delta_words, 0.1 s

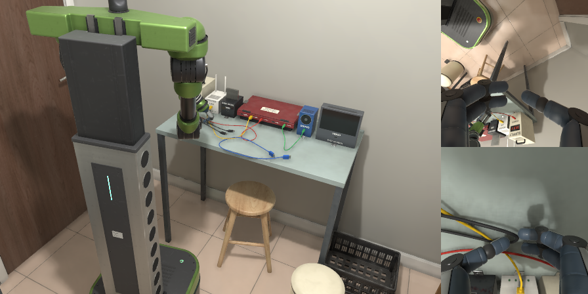R -75 990 1817, 7 97 23, -96 0 29, 13, tips 0 -15 129, 12 13 130, -12 16 130. L -547 803 1788, 29 95 12, -39 0 92, 18, tips 0 18 129, 12 -17 130, -12 -17 130. Base. Camera 1003, 1 53 85, 100 -2 0

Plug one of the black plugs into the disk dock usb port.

R right 0 open 27t500486500i500515500m500511500 L tipaway 0t500500500i500500500m500500500 B500500500
